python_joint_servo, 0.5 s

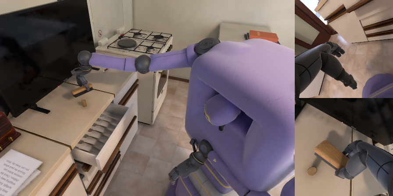R joints 63 41 -13 41 16 -86 48, 568 -623 923, -9 25 -97, 30 -92 -26, 38, tips 17 11 106, 26 64 106, 7 64 107. L joints 20 9 -80 104 -16 -92 79, 279 -29 726, -7 0 -100, -100 0 7, 83, tips 17 11 104, 26 -92 107, 7 -92 107. Torso joints 348. Camera 621 276 1511, -35 -70 -62, -90 43 2
right.servo_j([1.105, 0.710, -0.223, 0.708, 0.276, -1.496, 0.829])
right.gripper.move(0.038)
right.move_thumb(0.017, 0.011, 0.106)
right.move_index(0.026, 0.064, 0.106)
right.move_middle(0.007, 0.064, 0.107)
left.servo_j([0.358, 0.154, -1.394, 1.818, -0.283, -1.607, 1.379])
left.gripper.move(0.083)
left.move_thumb(0.017, 0.011, 0.104)
left.move_index(0.026, -0.092, 0.107)
left.move_middle(0.007, -0.092, 0.107)
torso.move(0.348)

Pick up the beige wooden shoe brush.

right.servo_j([0.937, 0.695, -0.181, 0.853, 0.302, -1.482, 0.905])
right.gripper.move(0.023)
right.move_thumb(0.020, 0.044, 0.097)
right.move_index(0.026, 0.041, 0.097)
right.move_middle(0.007, 0.050, 0.102)
